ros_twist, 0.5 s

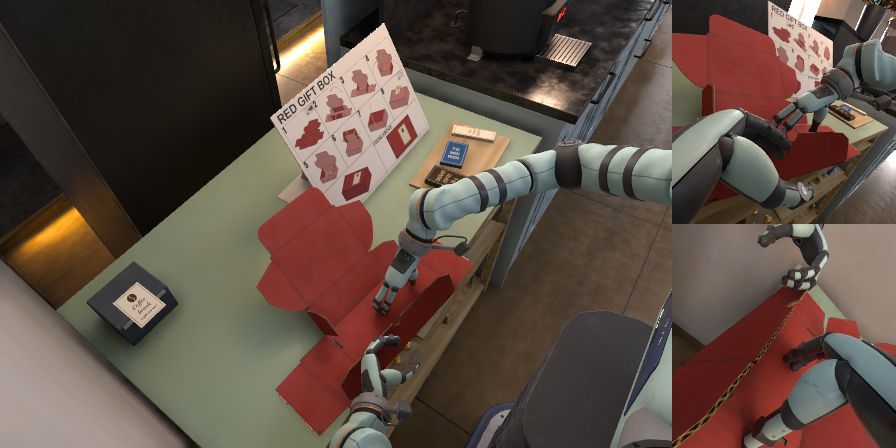R 472 -16 14, 1 3 -100, 15 99 3, 80, tips 13 -7 104, 17 86 105, 3 86 105. L 388 102 64, -28 -87 -40, -95 31 0, 39, tips 13 -13 105, 18 -66 105, 4 -64 105. Base. Camera 237 406 853, 42 -47 -78, -80 -60 -7

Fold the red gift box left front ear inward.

right_twist: {linear: {x: 0.000, y: -0.003, z: 0.000}, angular: {x: 0.00, y: 0.00, z: 0.00}}
right_gripper: {position: 0.080}
right_thumb: {thumb_x: 0.000, thumb_y: 0.000, thumb_z: 0.000}
right_index: {index_x: 0.000, index_y: 0.000, index_z: 0.000}
right_middle: {middle_x: 0.000, middle_y: 0.000, middle_z: 0.000}
left_twist: {linear: {x: 0.037, y: -0.014, z: -0.012}, angular: {x: 0.60, y: -0.20, z: -0.09}}
left_gripper: {position: 0.040}
left_thumb: {thumb_x: 0.000, thumb_y: 0.000, thumb_z: 0.000}
left_index: {index_x: 0.000, index_y: 0.000, index_z: 0.000}
left_middle: {middle_x: 0.000, middle_y: -0.003, middle_z: -0.001}
cmd_vel: {linear: {x: 0.000, y: 0.000}, angular: {z: 0.002}}
